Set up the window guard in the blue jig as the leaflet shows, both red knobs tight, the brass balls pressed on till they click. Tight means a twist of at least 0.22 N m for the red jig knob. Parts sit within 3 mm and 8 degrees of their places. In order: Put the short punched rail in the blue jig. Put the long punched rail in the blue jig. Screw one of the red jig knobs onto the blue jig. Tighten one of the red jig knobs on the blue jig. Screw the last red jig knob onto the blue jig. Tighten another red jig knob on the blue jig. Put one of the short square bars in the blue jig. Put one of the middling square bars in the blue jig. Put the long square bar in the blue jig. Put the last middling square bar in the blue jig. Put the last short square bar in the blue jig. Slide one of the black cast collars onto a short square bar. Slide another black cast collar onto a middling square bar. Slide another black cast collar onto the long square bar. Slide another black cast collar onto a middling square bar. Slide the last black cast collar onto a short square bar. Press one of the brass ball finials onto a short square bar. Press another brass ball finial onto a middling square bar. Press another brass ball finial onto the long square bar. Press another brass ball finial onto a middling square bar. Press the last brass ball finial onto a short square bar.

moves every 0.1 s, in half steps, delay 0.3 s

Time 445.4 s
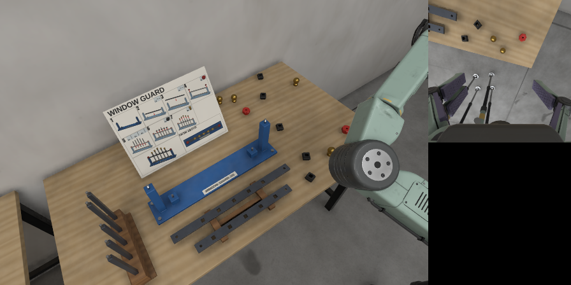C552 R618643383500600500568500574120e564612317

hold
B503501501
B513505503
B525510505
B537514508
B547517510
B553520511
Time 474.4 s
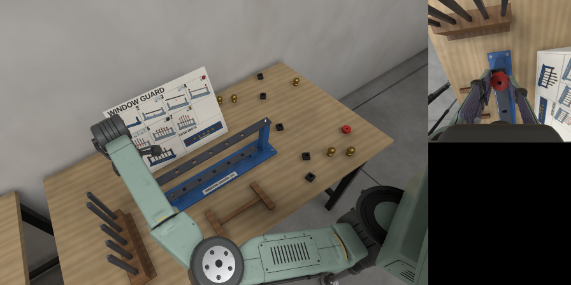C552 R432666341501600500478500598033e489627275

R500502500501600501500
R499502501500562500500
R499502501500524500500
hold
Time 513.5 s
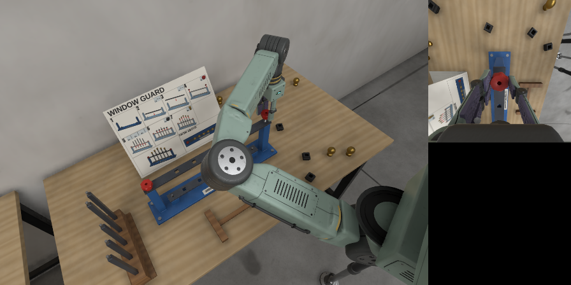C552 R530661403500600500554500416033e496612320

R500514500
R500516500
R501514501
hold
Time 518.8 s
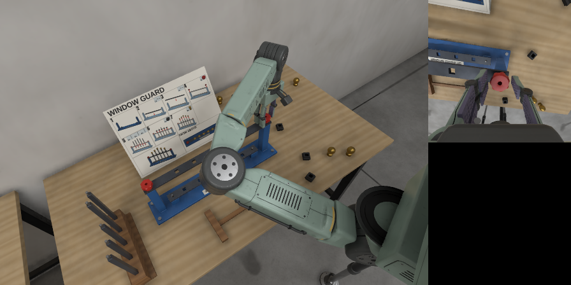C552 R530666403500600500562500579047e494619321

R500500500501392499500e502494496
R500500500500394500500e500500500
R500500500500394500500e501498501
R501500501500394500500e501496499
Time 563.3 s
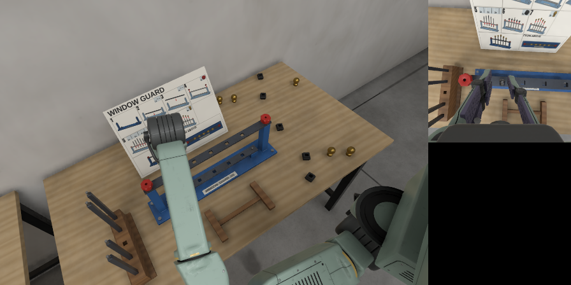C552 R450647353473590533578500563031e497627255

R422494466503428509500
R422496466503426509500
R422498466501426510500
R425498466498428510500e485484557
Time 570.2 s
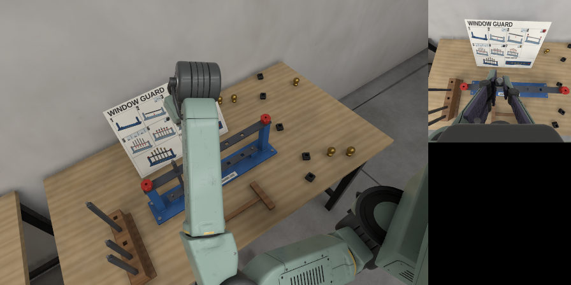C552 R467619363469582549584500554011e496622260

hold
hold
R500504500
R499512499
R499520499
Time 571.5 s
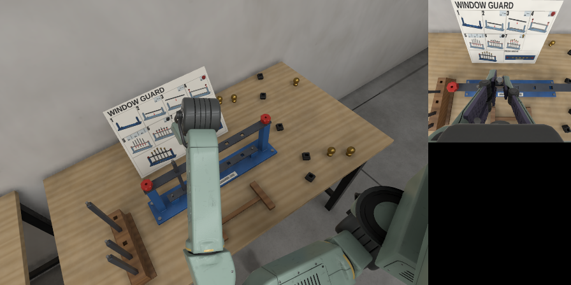C552 R467639363470582548584500554011e495632256

R501542499
R500520500
hold
hold
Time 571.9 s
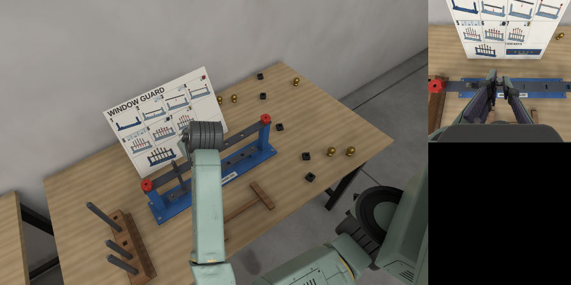C552 R467656363469582548584500554011e496643251

R500518500
R500538500
R500538500
R500522500
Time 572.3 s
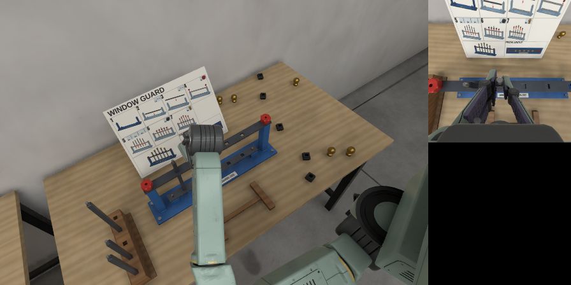C552 R467658363469582548584500554011e496644251

R500508500
hold
hold
R500504500500500500514
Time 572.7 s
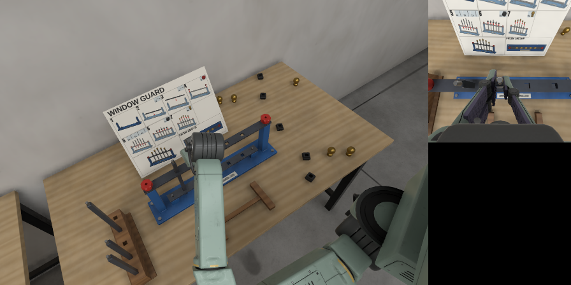C552 R467663363469582548584500554011e496647250

hold
hold
hold
hold
hold
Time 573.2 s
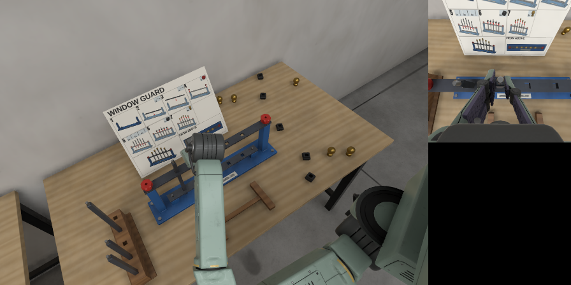C552 R467664363469582548584500554020e496647250

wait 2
R500472500
R500440500
R500414500e492456521
R494404497499496499506e493448522
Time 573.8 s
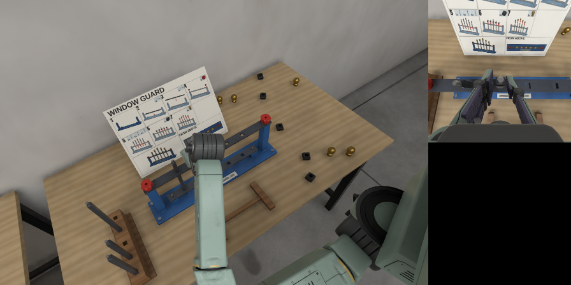C552 R467663363469582548584500554025e496647250

R472416482499478499500e502436514
R449436463496458498500e510434505
R430460448496444496500
R417478440495434494500
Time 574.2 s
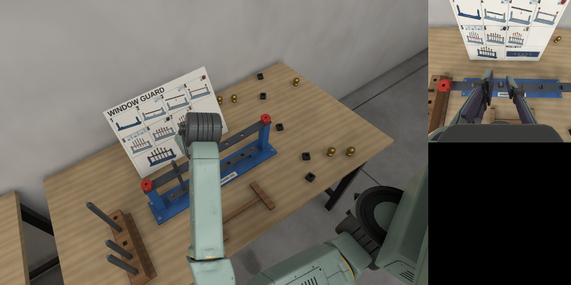C552 R466645362468582547583500556028e495638253

R413490436495432494500
R412490434496432496500
R412494434497432494500
R413496436497430494500
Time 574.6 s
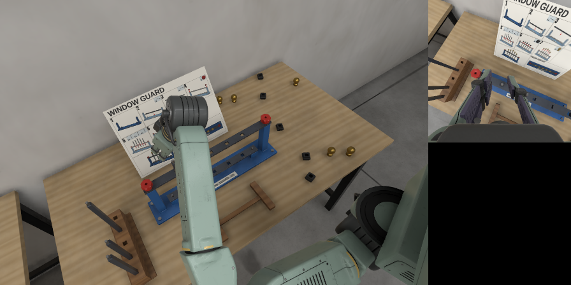C552 R450637351455585527551500586031e497625255

R412498434499430496500
R413500436500432494500
R416504436500432494500e484492556
R422508442500436494500
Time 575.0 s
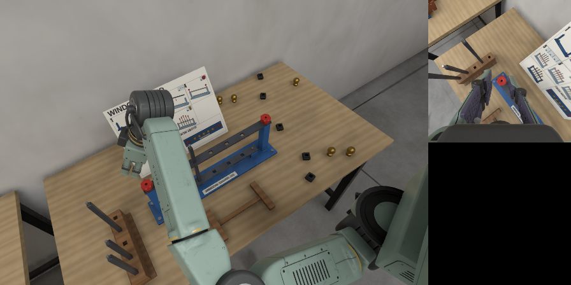C552 R431635337453588501502500600031e498616260

R439518455500450497500
R464524473500466500500
R482520487500482500500
hold
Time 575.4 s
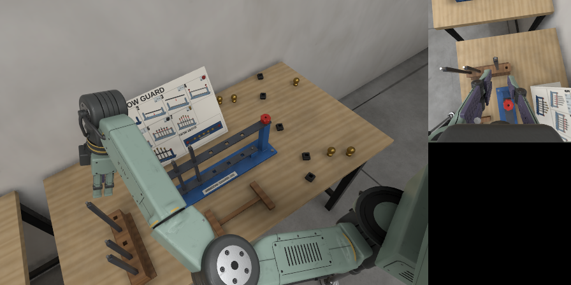C552 R414636324462591481456500590031e495614272

hold
hold
R489528494
R476558486
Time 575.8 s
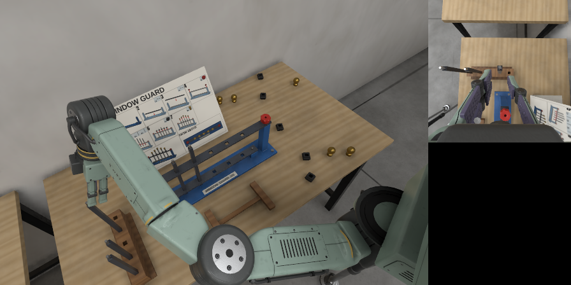C552 R411639321465591477446500584031e493615276

R471570483
R474568483
R481552488
R486536491
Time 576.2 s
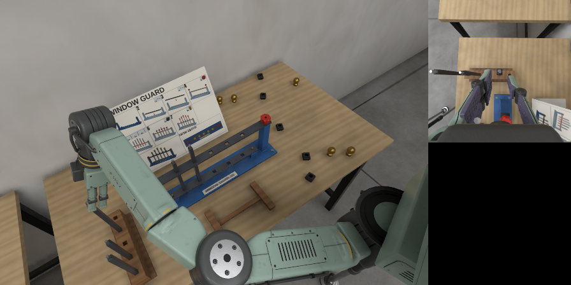C552 R407649319465591477446500584031e492620274

R493520495
hold
hold
R500498500500500500468
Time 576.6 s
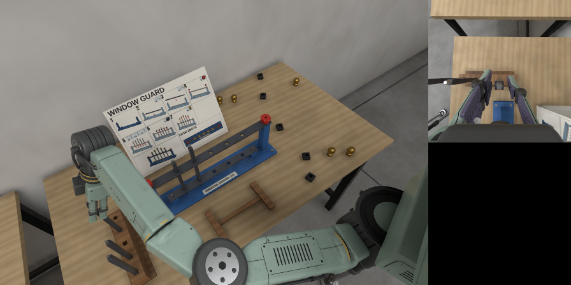C552 R404658317465591477446500584031e491624273

hold
hold
hold
hold
hold
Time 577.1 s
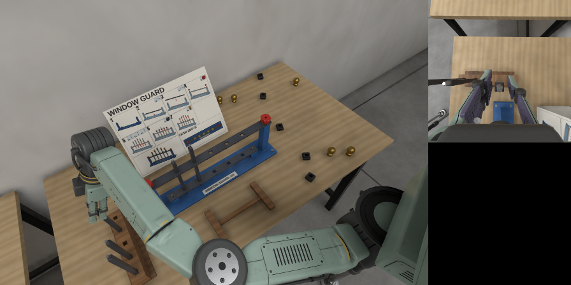C552 R404658317465591477446500584028e491624272

hold
hold
hold
hold
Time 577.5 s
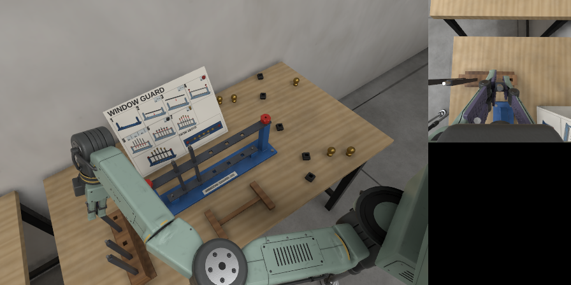C552 R404658317465591477446500584012e491624272

R500472500
R500440500
R501408501
R506396500500502503500
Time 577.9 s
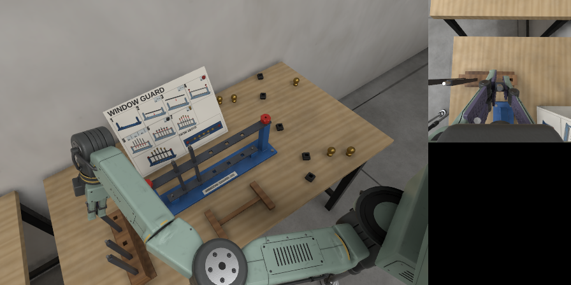C552 R404658317465591477446500584011e491624272

R525406507500510503500
R551426510499518501500e519468474
R570450514500528500500e520484446
R581466517500534500500
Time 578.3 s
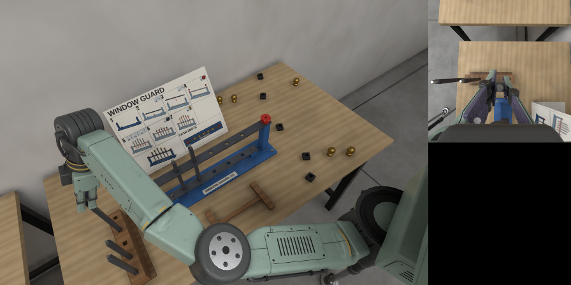C552 R405638317464591478447500585011e494613277

R586478516499536499500
R588478519500538497500
R588478519500538497500
R587480517500538497500
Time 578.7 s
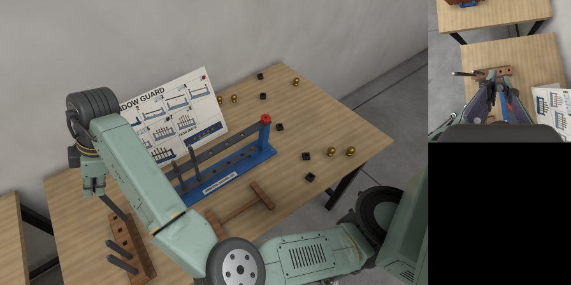C552 R420628320459590486467500594011e499610264

R587480520500538497500
R588478522500538500500
R587476523500538500500
R584478529500538497500
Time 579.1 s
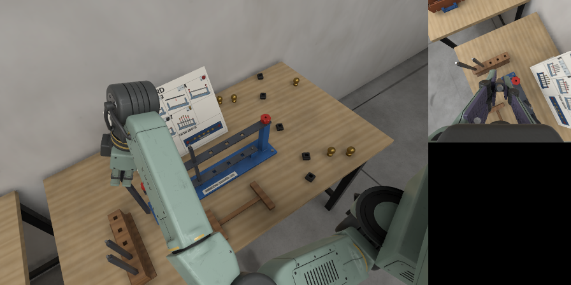C552 R436624324457590496491500600011e503610256

R582478536500540497500
R576478541500538500500
R573476552500538500500
R567476561500538500500
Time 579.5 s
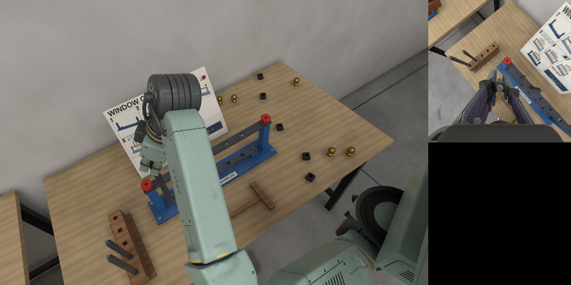C552 R455619329458590508519500598011e506610251

R557478567500538500500
R549478577501538499500
R538478582501538499500
R529482585500538500500
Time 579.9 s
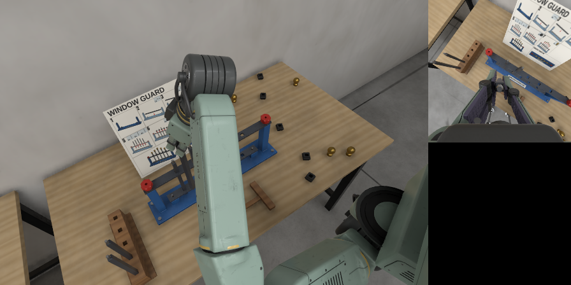C552 R470615340462590519546501589011e505609253

R519486588500538500500
R512490587500536500500
R507508567501530501500
R504522540501522501500
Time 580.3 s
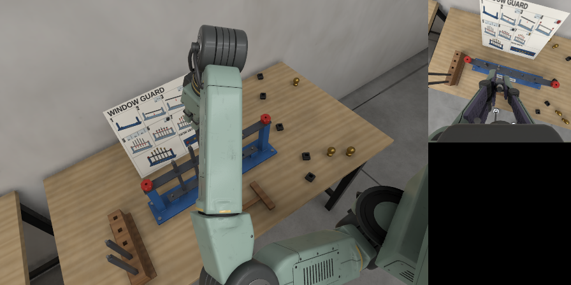C552 R480610359470591530572501570011e499607269

R501518516
R501506504500504500500
hold
hold
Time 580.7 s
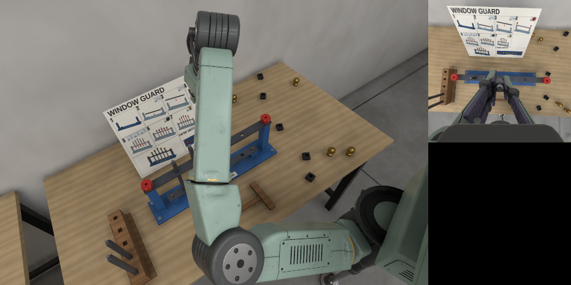C552 R481612372476591535583501555011e496609276

hold
hold
R500498497
hold
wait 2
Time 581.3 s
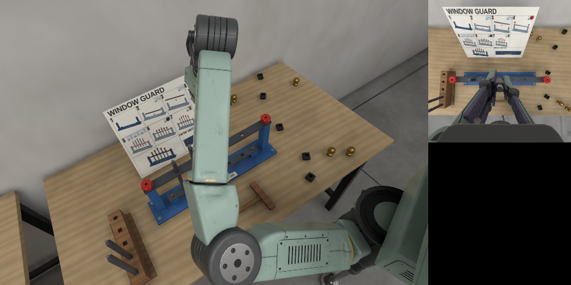C552 R481613372477591535584501554011e496609276

R500502500
R500510500500500497500
R500518500
R500528500
R500550500
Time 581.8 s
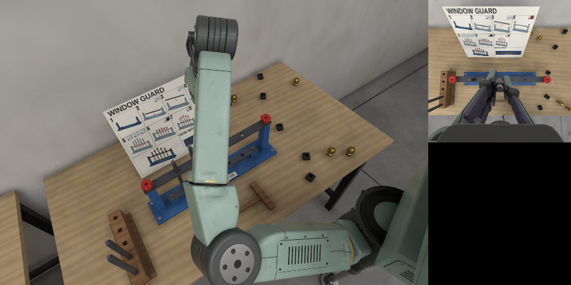C552 R481614372477591535584501554011e496610276

R500574500
R500586500
R500586500e485556484
R500584500e488552484
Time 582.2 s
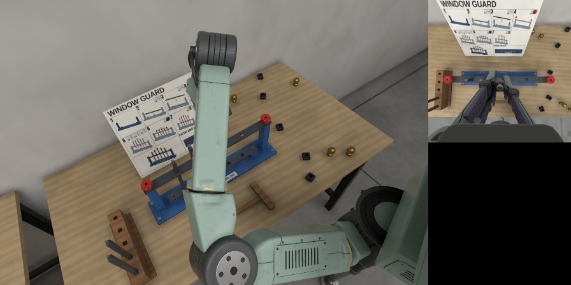C552 R481625372477591535584500554011e493616273

R500582500e492546483
R501560499e495534488
R501540499
R501520499
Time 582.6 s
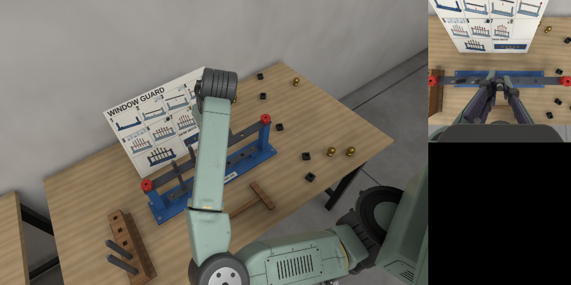C552 R481642372478591535584500554011e491625270

hold
hold
hold
hold
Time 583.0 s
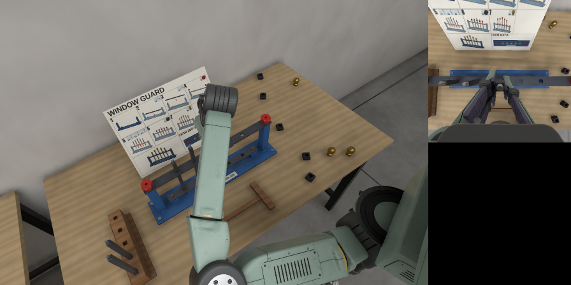C552 R481650372478591535584500554011e490631268

hold
R501496501
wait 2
R501516501
R501536501
R501538501
R501526501
hold
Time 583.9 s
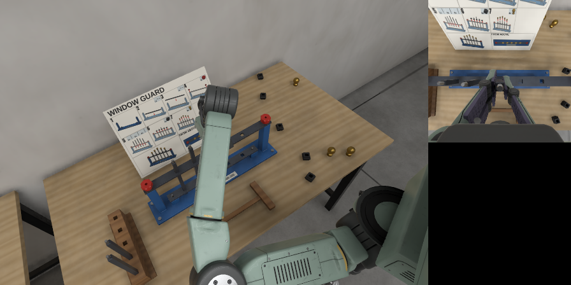C552 R481652372477591535584500554011e490631268

hold
R501502501
hold
R500504503500500500514
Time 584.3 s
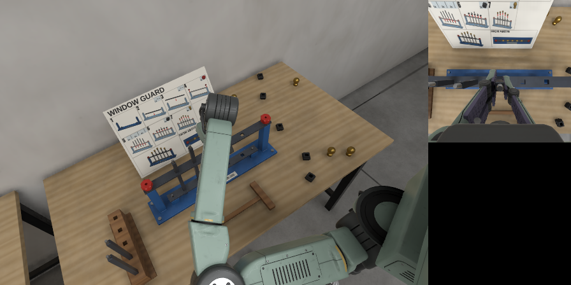C552 R481656372478591535584500554011e490634267

R500504503500500500513
R501502501
hold
hold
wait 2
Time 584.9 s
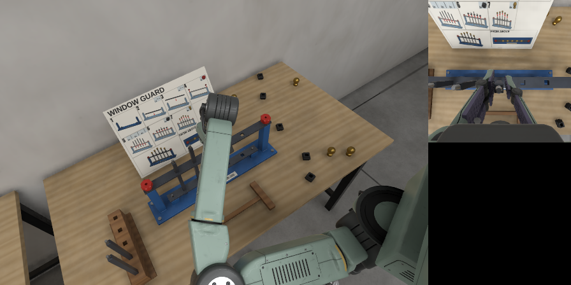C552 R481657373477591535584500554024e490634267

hold
hold
R499502499
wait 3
R500470500
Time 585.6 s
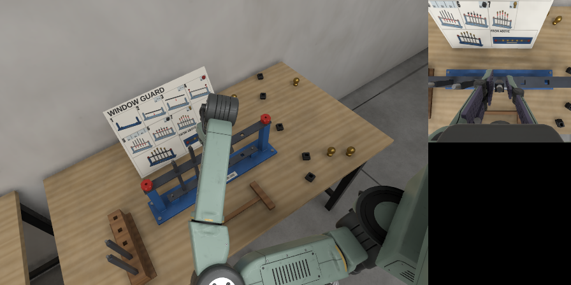C552 R481657372478591535584500554024e490635266

R500438500
R500412500
R497404494500496500507
R480418467500482500500
R460446436500466500500
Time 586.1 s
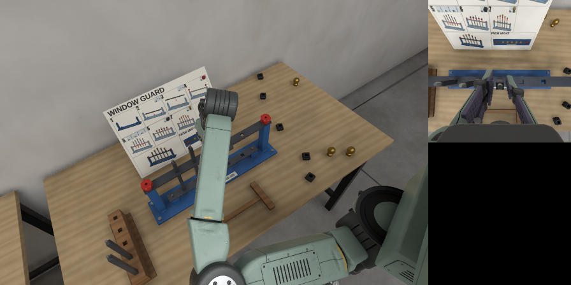C552 R481648372478591535584500554025e491628268

R447470416500454500500
R443486409500450500500
R441496404500448500500
R441502404500448500500
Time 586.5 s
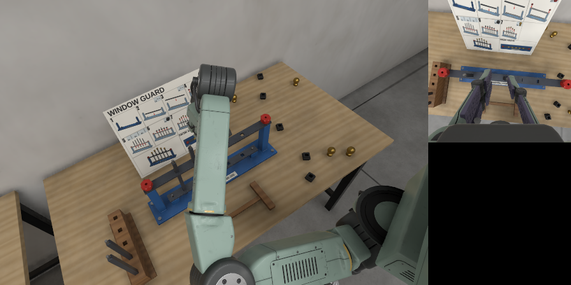C552 R477634365473591532577500564031e494621266

R443508406499448501500
R443510406499450501500
R444512407500450500500
R443514406500450500500e521504467
